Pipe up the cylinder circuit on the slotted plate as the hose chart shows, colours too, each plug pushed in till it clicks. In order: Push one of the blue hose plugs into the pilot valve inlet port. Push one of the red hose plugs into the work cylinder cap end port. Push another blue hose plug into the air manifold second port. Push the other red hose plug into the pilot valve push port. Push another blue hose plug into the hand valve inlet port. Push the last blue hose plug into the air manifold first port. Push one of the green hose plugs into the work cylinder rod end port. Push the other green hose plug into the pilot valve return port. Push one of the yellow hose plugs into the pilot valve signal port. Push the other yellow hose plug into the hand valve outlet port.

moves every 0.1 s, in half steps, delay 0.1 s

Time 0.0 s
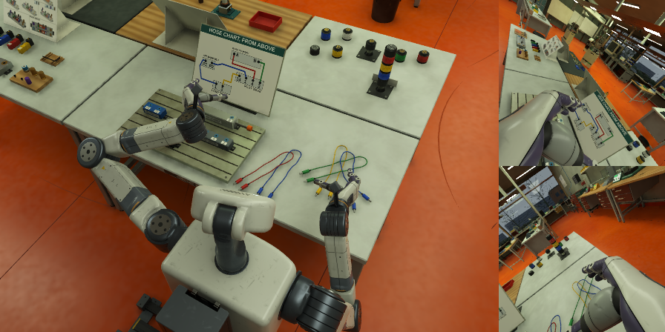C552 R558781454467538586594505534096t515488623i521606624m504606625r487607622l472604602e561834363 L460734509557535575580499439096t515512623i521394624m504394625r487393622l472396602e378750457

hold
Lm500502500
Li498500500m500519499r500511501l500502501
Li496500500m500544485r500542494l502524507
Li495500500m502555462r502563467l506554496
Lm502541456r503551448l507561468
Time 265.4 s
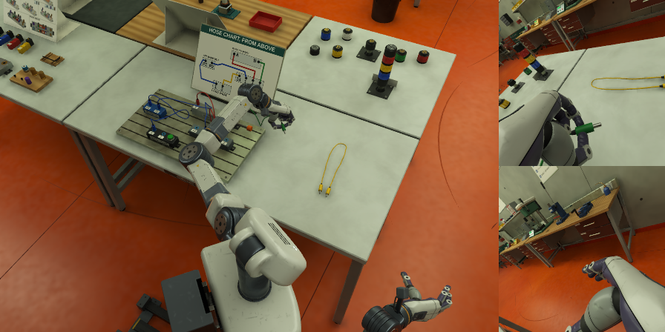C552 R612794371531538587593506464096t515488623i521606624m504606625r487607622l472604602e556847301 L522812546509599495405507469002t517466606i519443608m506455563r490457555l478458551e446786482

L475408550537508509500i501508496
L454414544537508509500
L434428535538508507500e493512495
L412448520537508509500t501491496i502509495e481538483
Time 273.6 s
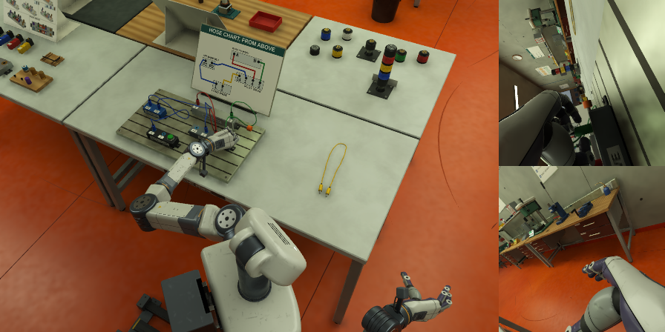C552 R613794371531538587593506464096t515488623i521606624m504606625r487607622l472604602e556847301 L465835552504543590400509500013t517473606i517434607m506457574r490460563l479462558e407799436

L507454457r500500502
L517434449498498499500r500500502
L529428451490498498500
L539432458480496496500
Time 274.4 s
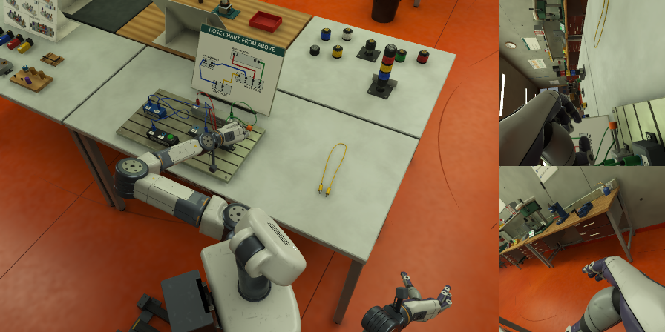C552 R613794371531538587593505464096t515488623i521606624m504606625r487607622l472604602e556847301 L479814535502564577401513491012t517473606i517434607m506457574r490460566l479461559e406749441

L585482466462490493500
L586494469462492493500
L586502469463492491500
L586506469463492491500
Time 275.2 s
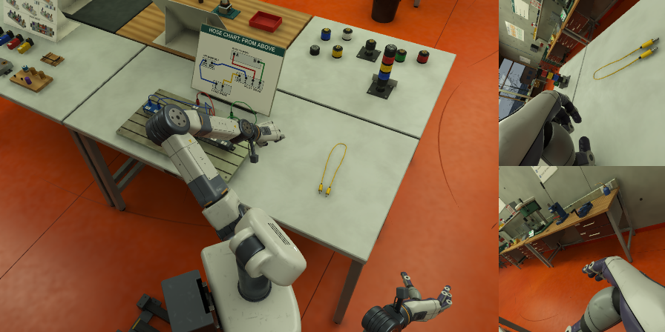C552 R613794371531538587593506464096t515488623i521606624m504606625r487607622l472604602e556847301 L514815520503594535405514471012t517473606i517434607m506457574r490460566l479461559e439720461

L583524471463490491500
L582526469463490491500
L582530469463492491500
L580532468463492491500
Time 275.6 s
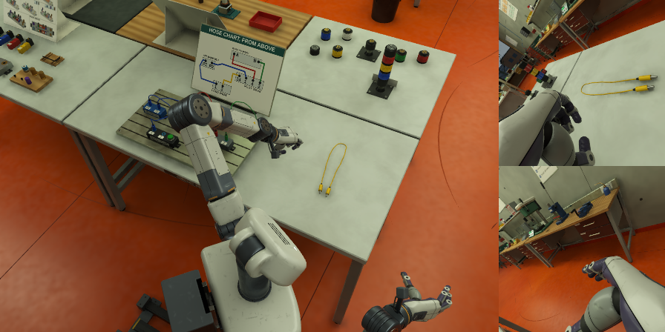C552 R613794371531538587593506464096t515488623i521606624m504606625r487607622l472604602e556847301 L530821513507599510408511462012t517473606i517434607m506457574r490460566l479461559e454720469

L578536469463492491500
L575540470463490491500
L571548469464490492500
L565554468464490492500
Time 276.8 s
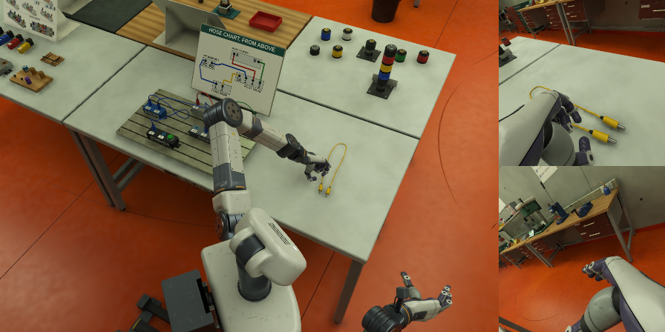C552 R613794371531538587593506464096t515488623i521606624m504606625r487607622l472604602e556847301 L556844500518593469413500450012t517473606i517434607m506457574r490460566l479461559e471742486

hold
L501504498
L503514493500502500500
L505526487
L506536485499502502500
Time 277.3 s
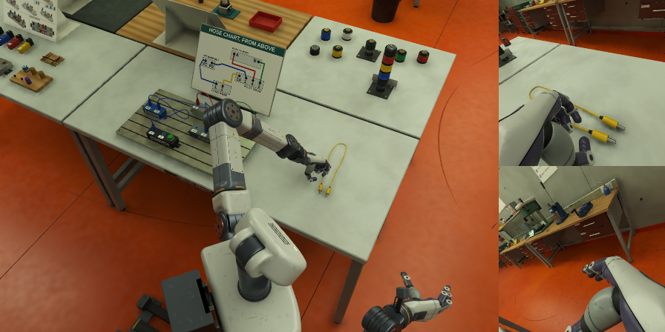C552 R612794371531538587593506464096t515488623i521606624m504606625r487607622l472604602e556847301 L556846499518593469413500451012t517473606i517434607m506457574r490460566l479461559e471744486

L508538486499504502500
L506534490500504500500
L503524493500506500500
L502512496500512500500
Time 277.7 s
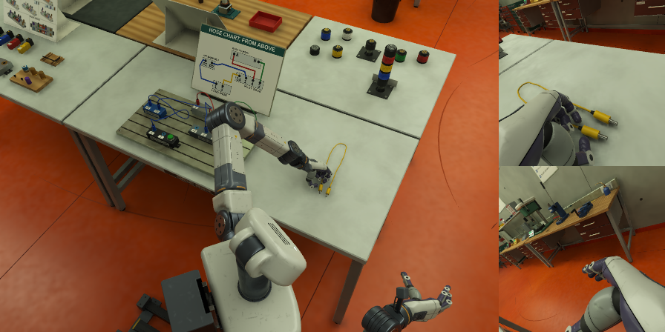C552 R613794371531538587593506464096t515488623i521606624m504606625r487607622l472604602e556847301 L557853497516593468412499453012t517473606i517434607m506457574r490460566l479461559e473749488

L502504496500518500500
L501502498500522500500
L502500496500524500500
L501500498500524500500
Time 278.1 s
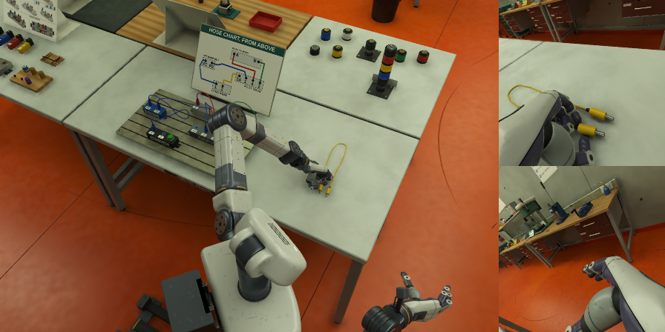C552 R613794371531538587593506464096t515488623i521606624m504606625r487607622l472604602e556847301 L557854496512593467407499464012t517473606i517434607m506457574r490460566l479461559e475750489

L501500498500524500500
L501500498498524499500
L501500498498524499500
L501500498496522498500
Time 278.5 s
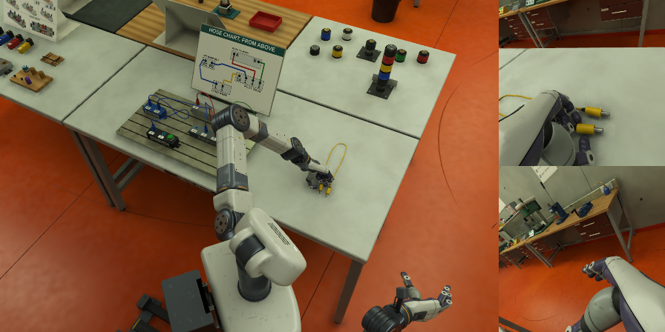C552 R613794371531538587593506464096t515488623i521606624m504606625r487607622l472604602e556847301 L557854495507593464402499480012t517473606i517434607m506457574r490460566l479461559e477752489

L501500498494522498500
L501502498492522499500
L501502498489520500500
L503502499485516500500
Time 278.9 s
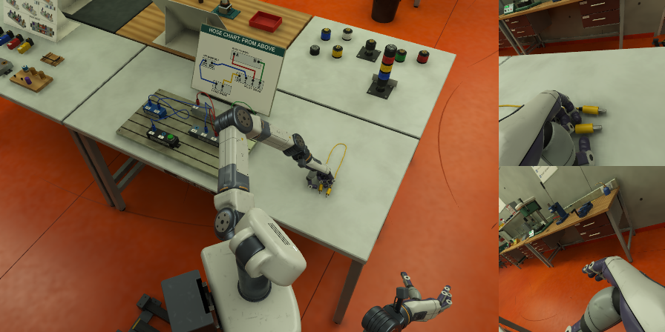C552 R612794371531538587593506464096t515488623i521606624m504606625r487607622l472604602e556847301 L557854495502592460400500495012t517473606i517434607m506457574r490460566l479461559e480755490

L502504501483512499500
L500504500485508500500
L500504500487506499500
hold
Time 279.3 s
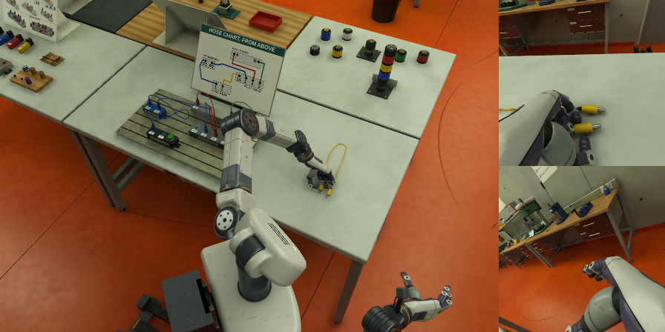C552 R612794371531538587593506464096t515488623i521606624m504606625r487607622l472604602e556847301 L557854494498587451400500503012t518472606i517434607m506457574r490460566l479461559e485758490

L500504500496500500500i500500501
Ll500499501
hold
hold
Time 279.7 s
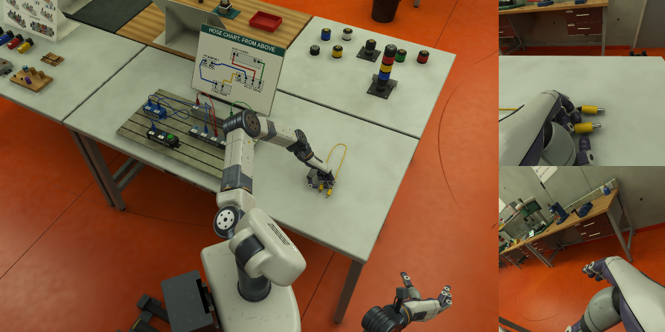C552 R612794371531538587593505464096t515488623i521606624m504606625r487607622l472604602e556847301 L557854494498586449400500504012t518473606i517434608m506457574r490460566l479461559e485759490

hold
Lt500499501i500501500
Lt500495500i501505500
hold
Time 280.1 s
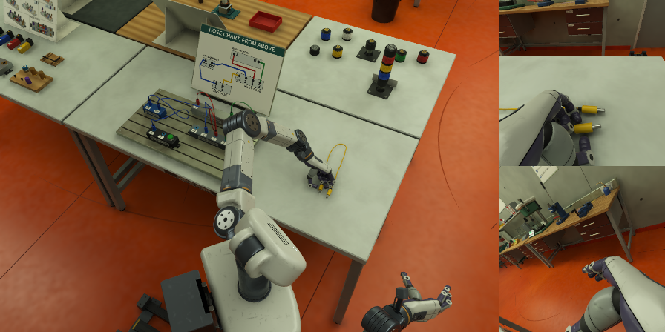C552 R612794371531538587593506464096t515488623i521606624m504606625r487607622l472604602e556847301 L557854494498586449400500504011t518472607i517434608m506457574r490460566l479461559e485759490

Li501505500
Li500505500
Lt500499500i500505500
Lt500502500i500501499
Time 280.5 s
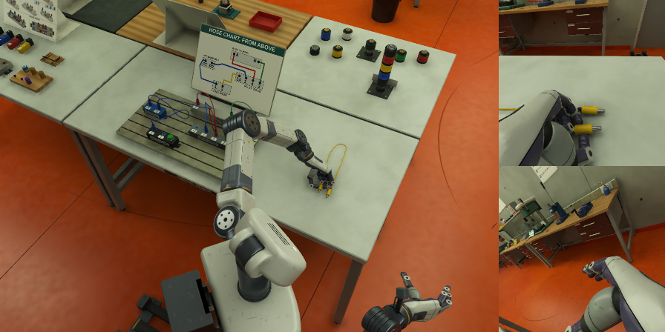C552 R612794371531538587593505464096t515488623i521606624m504606625r487607622l472604602e556847301 L557854494498586449400500504004t518468606i518440608m506457574r490460566l479461560e485759490

Lt500494497i501508496m500500499r500500498l500500499
Lt501487493i502513492m500500497r500500497l500500497
Lt502483491i504516490r500500497
Lt502484492i503515491m500500497r500500497
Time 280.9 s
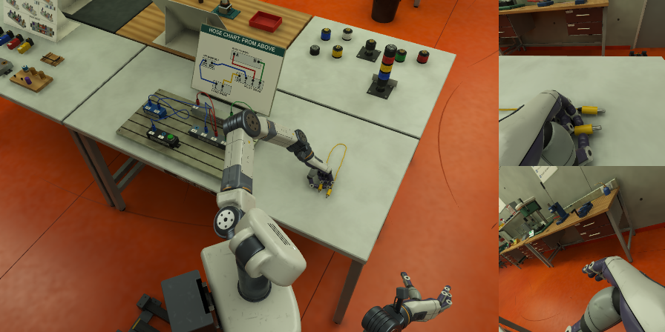C552 R612794371531538587593506464096t515488623i521606624m504606625r487607622l472604602e556847301 L558854494498586449400500504001t518467605i518443607m507457572r490460564l479461558e485759490

Lm500500497r500500497l501499498
Lt501484492m500500497r500500497l501499498
Li503516491m500500497r500500497l501499498
Lm500500497r500500497l500500498
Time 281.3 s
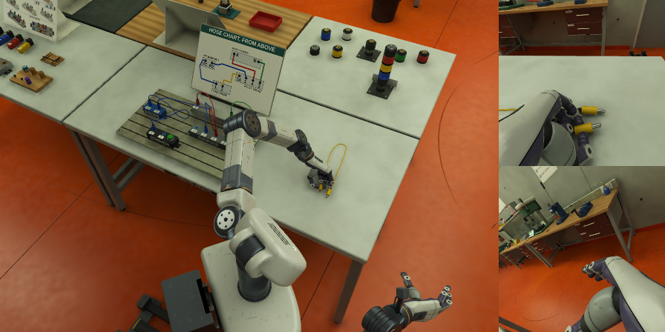C552 R613794371531538587593506464096t515488623i521606624m504606625r487607622l472604602e556847301 L558854494498586449400500504001t518466606i519443607m507457568r490460560l479460555e485759490

hold
L497498501t501483491i503517490m500500497r500499498l500500498
L495478502t502482490i504518489m500499498l500500498
L492454503503500499500e467476497
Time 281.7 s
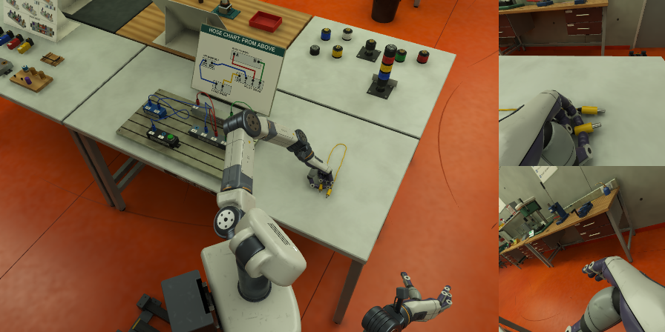C552 R613794371531538587593506464096t515488623i521606624m504606625r487607622l472604602e556847301 L557853494498586449400500504001t518466606i519443608m507457565r491459558l479460553e484758490

L487430505512504496500t501486493i503514492m500499498r499499498l500499498e441470495
L481422509520506493500t500488494i502512493m500499498e440452488
L475418514527508492500t501486493i503514492m500499499r499499499e447434481
L469418518532510491500t501483491i502517489r500498499e450424473
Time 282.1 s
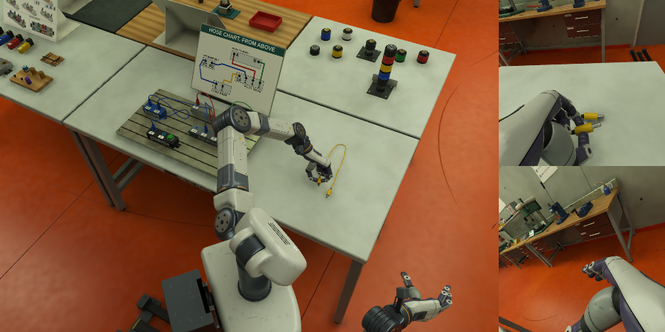C552 R612794371531538587593505464096t515488623i521606624m504606625r487607622l472604602e556847301 L554840496500590457400503507001t518466606i523443608m507455562r490458556l478459551e473748488

L460418523535510488500t503482489i499518487e445424466
L453420526536510487500r500499500
L447426530535510488500i503518488
L441432532537512489500
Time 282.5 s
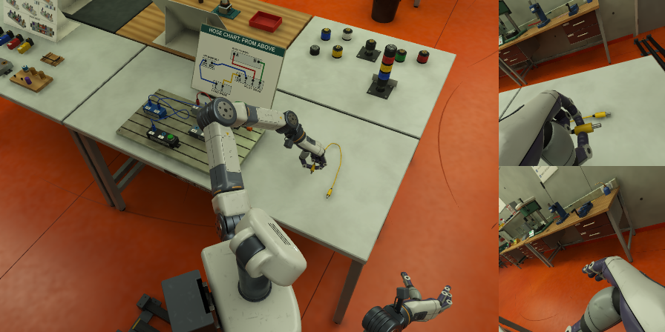C552 R613794371531538587593506464096t515488623i521606624m504606625r487607622l472604602e556847301 L547825501505598480401508514001t518465606i519443608m507455562r490457556l478459551e462734481

L438440535535512488500
L435450536535510488500
L438462535530508491500
L444472531526508494500t501485492i503515490
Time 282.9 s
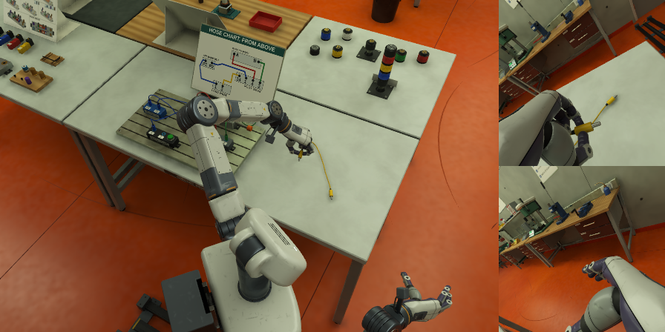C552 R612794371531538587593506464096t515488623i521606624m504606625r487607622l472604602e556847301 L534813509512599504404511524001t519465606i518443608m507455562r490457556l478459551e449728472

L458482524519508495500t501490496i503511494m500500499r500499499l500499499
L469488518515506495500t501492497i502509495
L483494510
Li496510494m500500501l500500501
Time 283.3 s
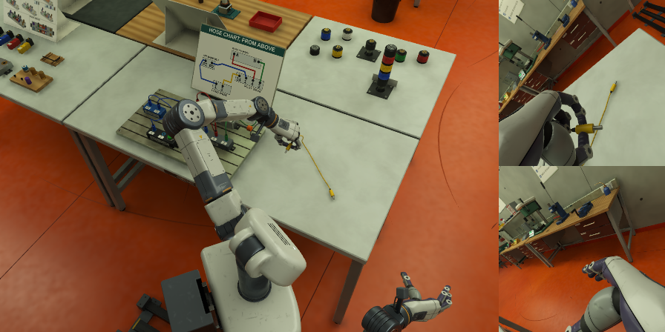C552 R613794371531538587593506464096t515488623i521606624m504606625r487607622l472604602e556847301 L526810514517597516405512530002t518466606i523443609m507455562r490456555l478458550e443728469

L499500502
hold
L500500500i502509495r500501501
hold
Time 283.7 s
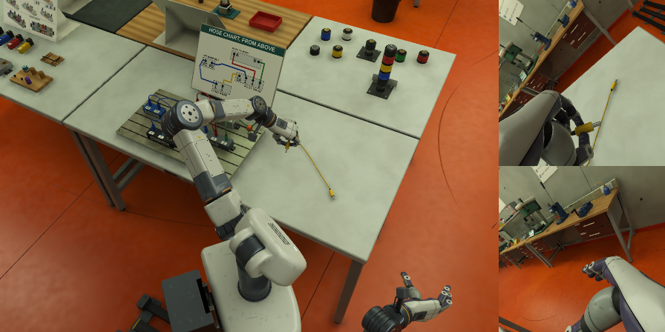C552 R613794371531538587593506464096t515488623i521606624m504606625r487607622l472604602e556847301 L526810515517597516405511530002t519466607i518443608m507455563r490456555l478458551e443728469

hold
hold
B498501500
B493508500
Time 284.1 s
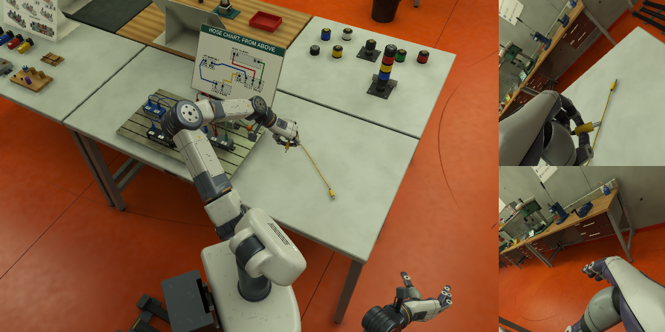C552 R613794371531538587593506464096t515488623i521606624m504606625r487607622l472604602e556847301 L526810515517597516405511530002t519466606i519443609m507455563r490457556l478458551e443727469

B484519500
L496502505501500498500 B474530500
L491502505 B466539500
B461544500
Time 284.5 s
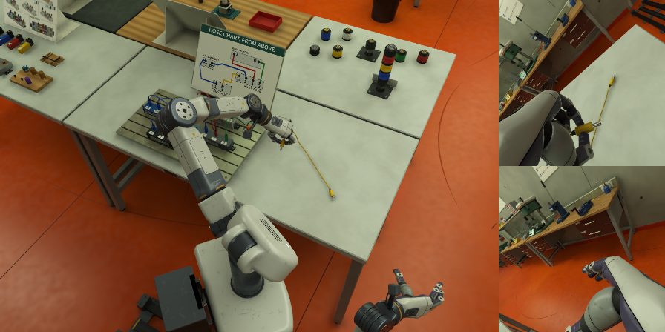C552 R603794376531538587593506464096t515488623i521606624m504606625r487607622l472604602e543847308 L517810520517597516405511530002t519466606i519443609m507455563r490457556l478458551e430728476

B458547500
B458548499
B461545499
B466539500
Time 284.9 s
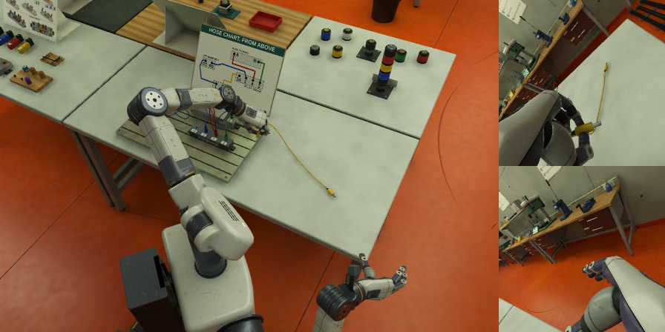C552 R580794389532538587593506464096t515488623i521606624m504606625r487607622l472604602e520847321 L494809533517597516405512530002t519466606i519443609m507455563r490457556l478458551e408728489

B474530500
B482520500
B492509500
hold
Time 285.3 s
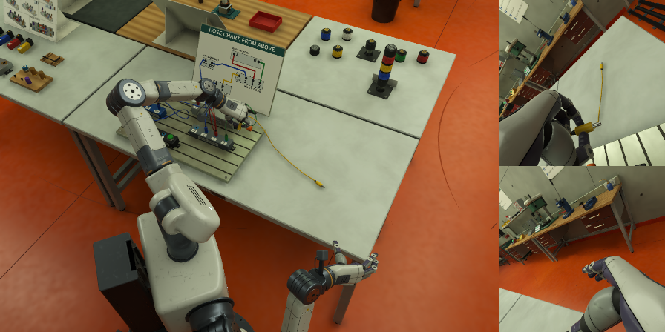C552 R566794397532538587593505464096t515488623i521606624m504606625r487607622l472604602e510847327 L480810541518597516405512530002t519466606i519443609m507455563r490457556l478458551e396728495

hold
hold
hold
hold
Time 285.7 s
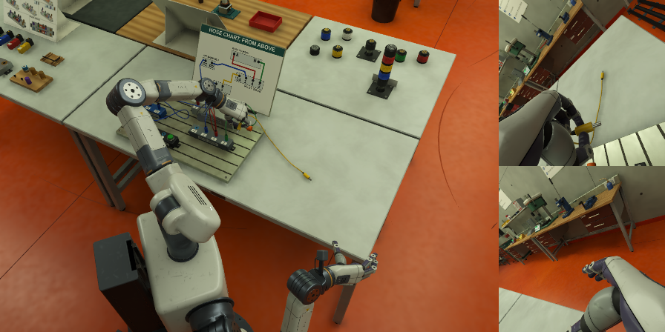C552 R567794397531538587593506464096t515488623i521606624m504606625r487607622l472604602e510847327 L481810540517597516405512530002t519466606i519443609m507455563r490457556l478458551e397728494

hold
hold
hold
hold
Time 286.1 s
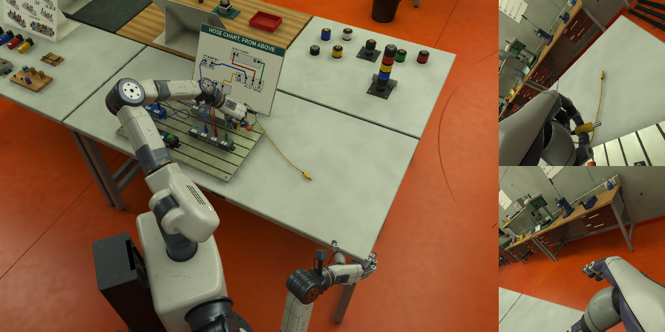C552 R567794397531538587593506464096t515488623i521606624m504606625r487607622l472604602e510847327 L480810540517597516405512530002t519466606i519443609m507455563r490457556l478458551e397728495

hold
hold
L478504500
L453510498504502500500
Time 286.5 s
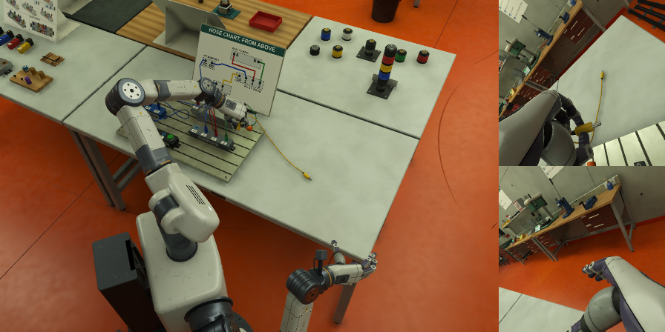C552 R567794397531538587593506464096t515488623i521606624m504606625r487607622l472604602e510847327 L480810540517597516405512530002t519466606i519443609m507455563r490457556l478458551e396728494

L426512502515504495500
L413510505523506490500
L403504514531508489500
L401500520534510490500t501490495i502510494
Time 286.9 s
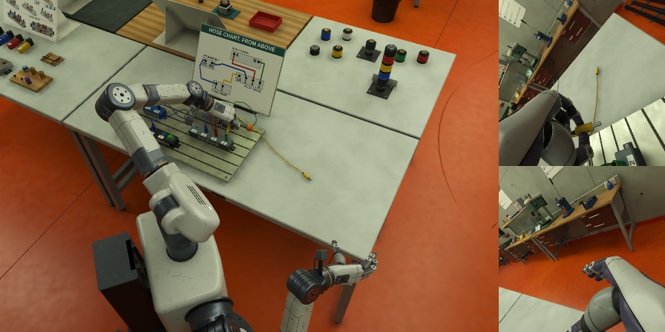C552 R567794397531538587593506464096t515488623i521606624m504606625r487607622l472604602e510847327 L466812541522594526407512534002t519466606i519443609m507455563r490457556l478458551e383730486

L404494530537512489500t500491496
L407488537537512489500
L413484544535510488500t500490495
L419482549532510490500t501491496
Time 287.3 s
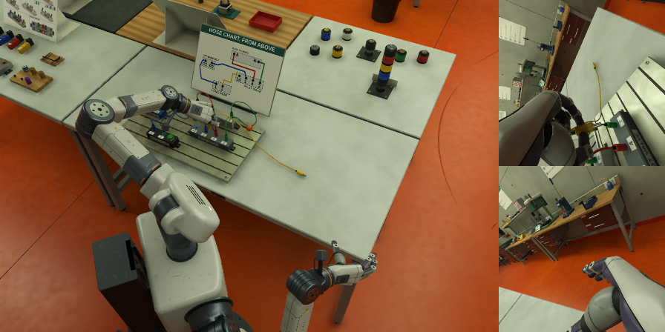C552 R567794397531538587593506464096t515488623i521606624m504606625r487607622l472604602e510847327 L447809548532582547411510544002t519466606i520443609m507455563r490457556l478458551e370738477

L436484551530508491500
L454492555527508492500
L472514558527506492500
L485538559527508492500
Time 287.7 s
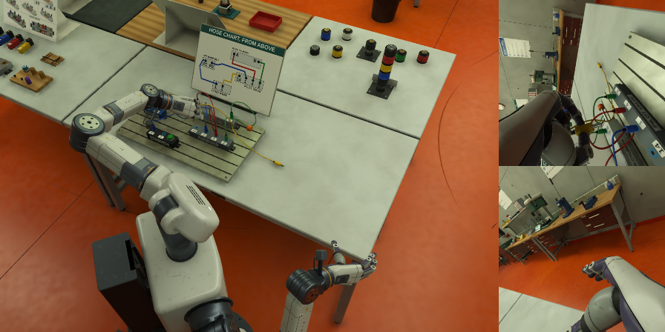C552 R567794397531538587593506464096t515488623i521606624m504606625r487607622l472604602e510847327 L436806559540569560414506551002t519466606i520443609m507455563r490457556l478458551e365749476

L492558551527508492500t501490495
L496568542527508492500t501491496e498588521
L497572529522504494500
L499570519512502496500t501490495
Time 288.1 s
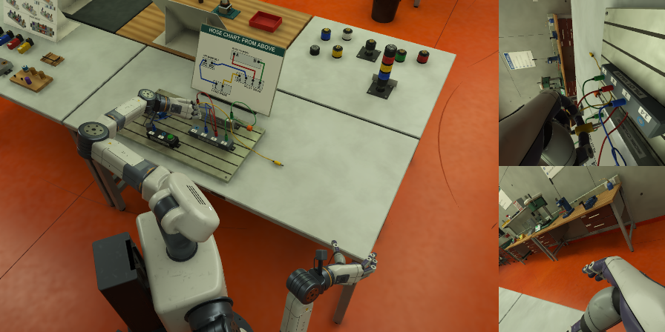C552 R567794397531538587593506464096t515488623i521606624m504606625r487607622l472604602e510847327 L434818569548554569417501556002t519466606i520443609m507455563r490457556l478458551e365765480

L499558508
L501542503t501491496
L500522500t501490496
Lt501491496
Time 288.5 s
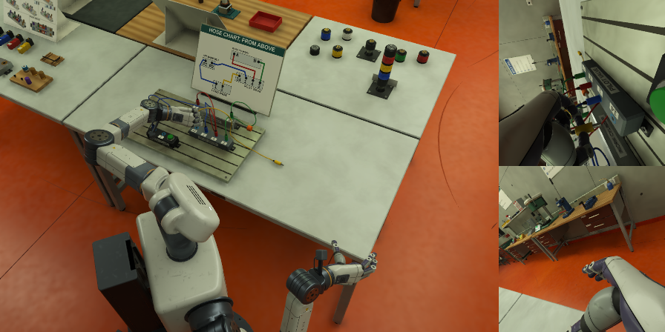C552 R567794397531538587593506464096t515488623i521606624m504606625r487607622l472604602e510847327 L434828571549552570418500557002t519466606i520443609m507455563r490457556l478458551e366771482

hold
hold
L500500500
L500500500503500499500
L501504498507502494500
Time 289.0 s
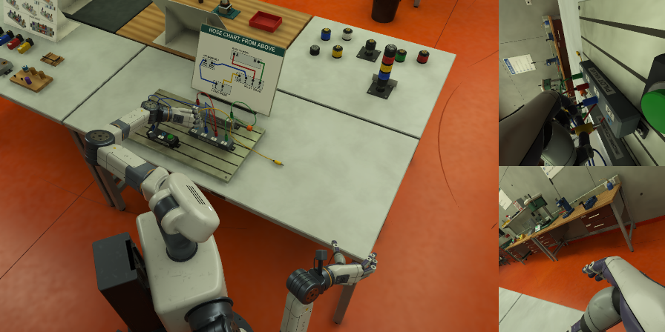C552 R567794397531538587593506464096t515488623i521606624m504606625r487607622l472604602e510847327 L434828571549551571418500557002t519466606i520443609m507455563r490457556l478458551e366771482

L500510496509502489500
L500514496510502487500
L499514497511502489500
L500510500508500492500
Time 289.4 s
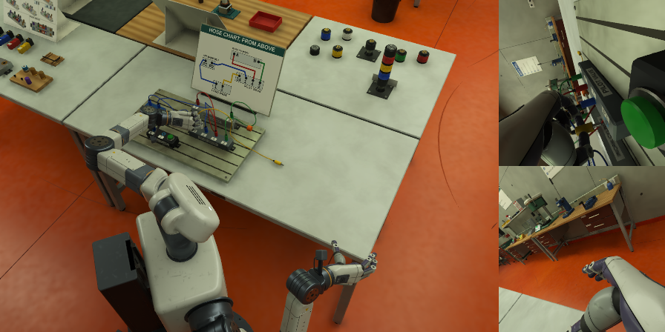C552 R567794397531538587593506464096t515488623i521606624m504606625r487607622l472604602e510847327 L434830570553543573418502558002t519466606i520443609m507455563r490457556l478458551e365777480

L500508500503500497500
L500510500
L500510500
L494508498
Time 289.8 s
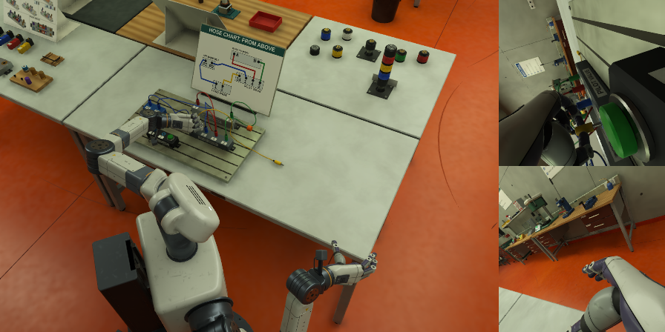C552 R567794397531538587593506464096t515488623i521606624m504606625r487607622l472604602e510847327 L434832570554541574419503558002t519466606i520443609m507455563r490457556l478458551e365780480

L488506497
L488508497
L494510500t501488495i501512493
Lt501487493i502514491
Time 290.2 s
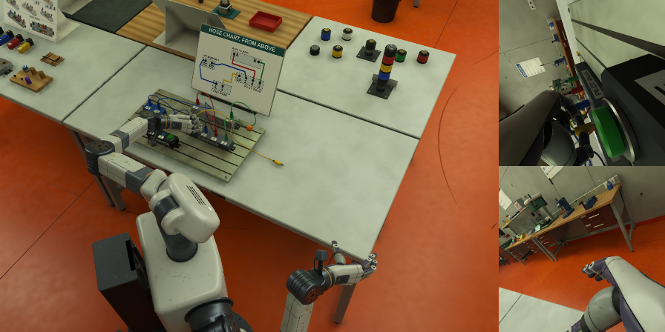C552 R567794397531538587593506464096t515488623i521606624m504606625r487607622l472604602e510847327 L433833570554540574419503558002t519466606i519443608m507455563r490457556l478458551e365780479

Lt502485492i503515490
Lt503483491i504516490
Lt503482490i504518488
hold
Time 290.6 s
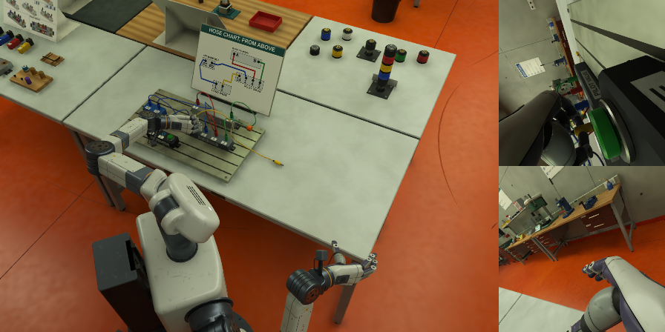C552 R567794397531538587593506464096t515488623i521606624m504606625r487607622l472604602e510847327 L433833570554541574419503558001t519465606i518443608m507455563r490457556l478458551e365780479

L497506501t504475484i506524482
L497508501498500499500t504473482i506525480
L497512501t504473481i507526479
L497516503496500498500
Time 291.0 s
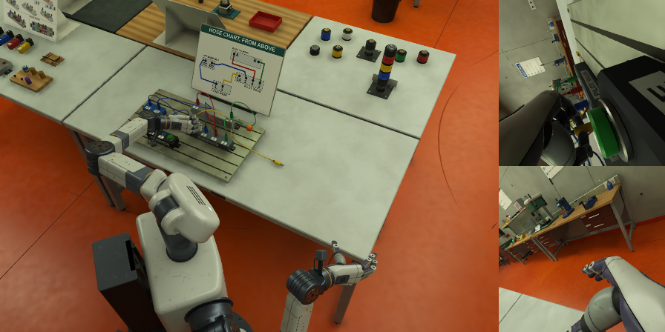C552 R567794397531538587593506464096t515488623i521606624m504606625r487607622l472604602e510847327 L433833570554541574419503558001t518465606i518443608m507455563r490457556l478458551e365781480

L497520503494500498500
L497522503493500497500
L496528505493500497500
L496532505493500497500
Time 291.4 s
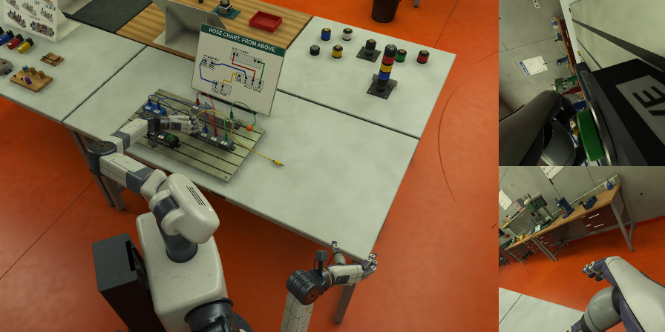C552 R567794396531538587593506464096t515488623i521606624m504606625r487607622l472604602e510847327 L433835570555542572419508558000t516464605i518443608m507455563r490457556l478458551e366782481

L495532507493500497500
L495528507494498498500
L495526507496498500500
L494526508
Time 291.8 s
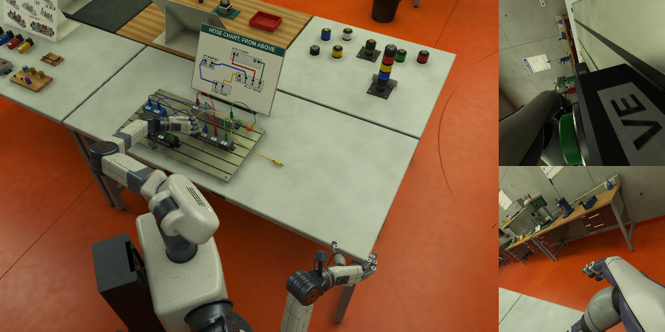C552 R567794396531538587593506464096t515488623i521606624m504606625r487607622l472604602e510847327 L433837570556543571419512557000t514463604i518442608m507455563r490457556l478458551e367783482

L496516505500500504500t507475483
L502500496503500508500
L504492495503500508500
L504492495
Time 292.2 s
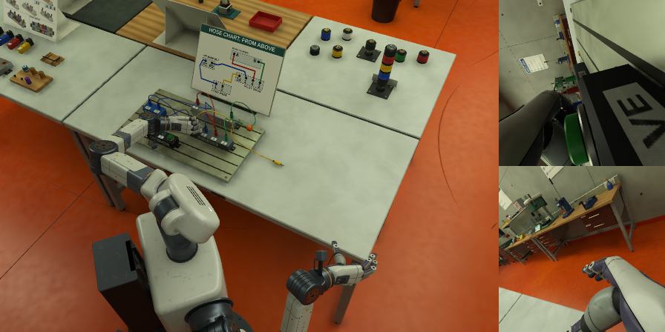C552 R567794397531538587593505464096t515488623i521606624m504606625r487607622l472604602e510847327 L433836570554544571418508557000t515463605i518442608m507455563r490457556l478458551e366781481

hold
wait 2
Lt504480487i505522486
L501494498t502493496i502509496
Lt500501500i500499500
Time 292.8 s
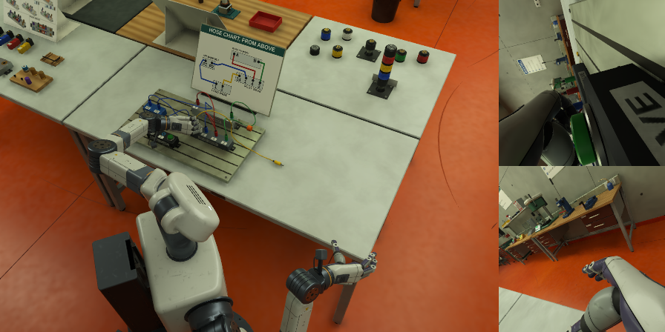C552 R567794397531538587593505464096t515488623i521606624m504606625r487607622l472604602e510847327 L433836570554544571419507558000t516464605i518442609m507455563r490457556l478458551e366781481

L496492498t500503500i500497499
L488478487502500501500t499505501i499495499
L482464471t500508500i499492499m500501505r500502503l501502502
L483448458497498501500m500502507r500502506l501503504
